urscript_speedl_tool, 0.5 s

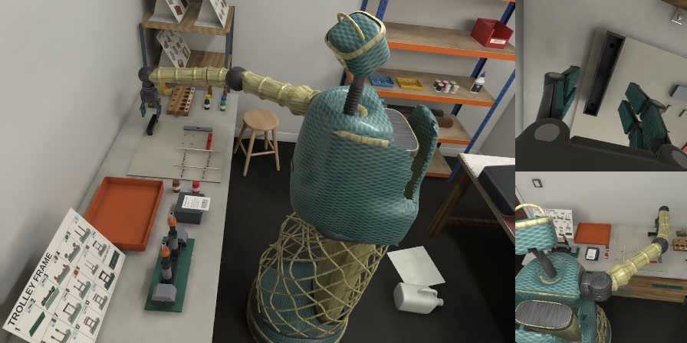R -482 1117 1713, 0 100 1, 100 0 0, 69. Base. Camera 1223, 7 65 75, 99 -10 0

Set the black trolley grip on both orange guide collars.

speedl(in_tool([-0.004, 0.001, 0.058, 0.00, 0.00, 0.03]), a=5)
rq_move(132)
set_base([0.000, 0.000, 0.000])
